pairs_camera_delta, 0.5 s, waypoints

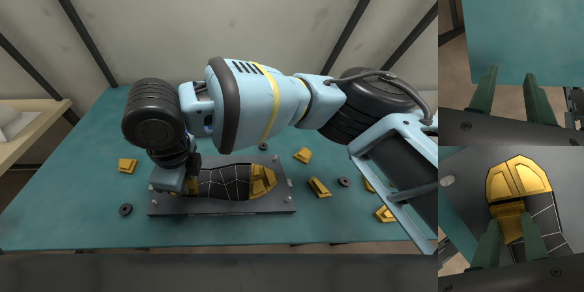R -79 90 352, 1 63 78, 16 -77 62, 24. L -456 79 271, 0 63 78, 99 14 -10, 32. Base. Head 0 52. Camera 388, 0 -62 -78

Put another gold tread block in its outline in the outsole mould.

R: position x=-1 y=+8 z=+7 grip=-12 | L: position x=+0 y=+0 z=+0 | base forward=+0 left=+0 turn_left=+0.0
